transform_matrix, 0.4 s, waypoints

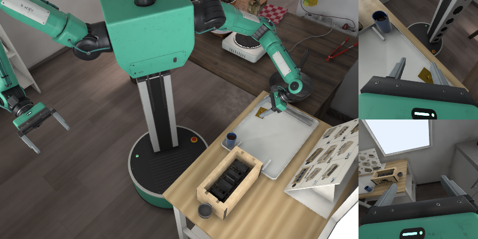R 392 -436 428, 78 49 -40, 53 -85 -1, 110. L 278 447 95, -25 -62 -74, -94 35 2, 62. Base. Camera 1096 -146 1242, -61 13 -78, 29 96 -6
right matrix: 0.345 0.528 0.776 0.392 0.199 -0.849 0.489 -0.436 0.917 -0.014 -0.398 0.428; gripper: 0.110
left matrix: -0.249 -0.936 -0.251 0.278 -0.699 0.353 -0.622 0.447 0.670 0.020 -0.742 0.095; gripper: 0.062
base: 0.000 0.000 0.000

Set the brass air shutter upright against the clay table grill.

right matrix: 0.344 0.528 0.776 0.392 0.200 -0.849 0.489 -0.435 0.917 -0.013 -0.398 0.428
left matrix: -0.388 -0.838 -0.384 0.235 -0.593 0.546 -0.592 0.484 0.706 -0.002 -0.708 0.064
